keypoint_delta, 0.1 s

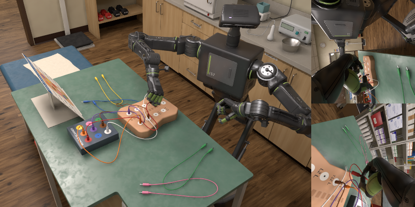R -12 926 1151, -39 88 -27, 56 -1 -83, 0, tips 18 37 107, 19 52 108, 7 45 63, -10 43 56, -22 42 51. L 290 902 1035, -73 68 4, -5 1 -100, 12, tips 18 -28 106, 18 -66 107, 7 -44 74, -10 -41 66, -21 -39 60. Base. Camera 1989, 1 62 78, 100 -1 0

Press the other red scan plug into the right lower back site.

R490506540500489466506489472t501509494i502491494r500500500l501499501 L500499500500500496500500505t500500500i500500500m500500500r500500499l500500500
